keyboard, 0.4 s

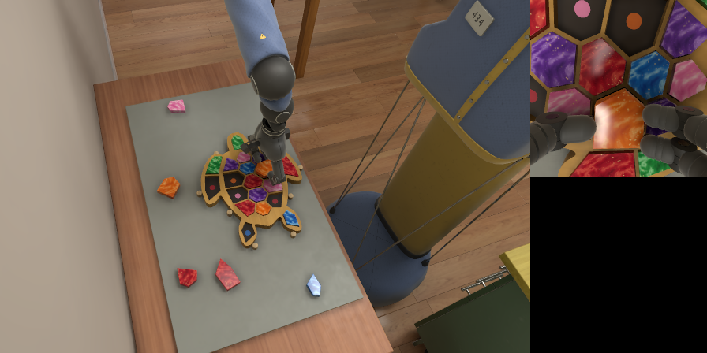R 74 907 606, -1 100 3, -41 -3 91, 40, tips 0 -32 159, 15 30 160, -15 31 160. Camera 1813, 6 84 53, 100 -8 0

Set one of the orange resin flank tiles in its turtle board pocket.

> f7 w1 x15
